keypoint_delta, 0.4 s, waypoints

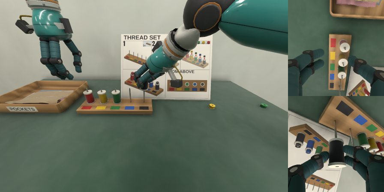R 5 139 326, -41 74 53, -80 -1 -60, 25, tips 0 -21 145, 12 20 146, -12 21 146. L -231 96 304, 1 100 0, 1 0 100, 44, tips 0 31 146, 12 -30 146, -12 -30 147. Base. Head 3 32. Camera 258, 0 53 85, 100 0 0

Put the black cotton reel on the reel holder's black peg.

R500510500487500491512501509t500508497i500494498m500493498 Lt500500500i500499500m500499500 B500500500
